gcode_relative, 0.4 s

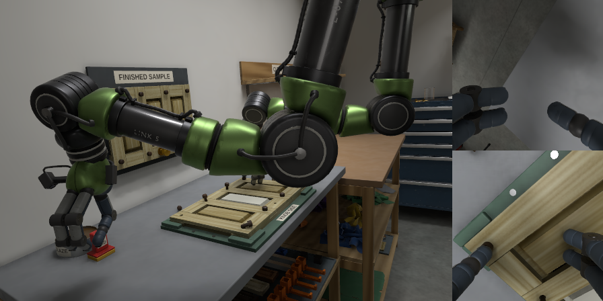R 485 -145 43, 3 -1 -100, -82 58 -3, 74, tips 0 -47 146, 12 45 146, -12 45 146. L 450 439 92, -18 33 -93, 44 -81 -38, 36, tips 0 27 129, 12 -26 130, -12 -26 131. Base. Camera 3 678 320, 56 -81 -19, -83 -55 -9

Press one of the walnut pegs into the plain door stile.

T1 G91 G1 X-1.9 Y0.3 Z-4.0 A0.0 B0.0 C0.0 S60.4
T1 M100 (thumb) 0.0 1.2 0.4
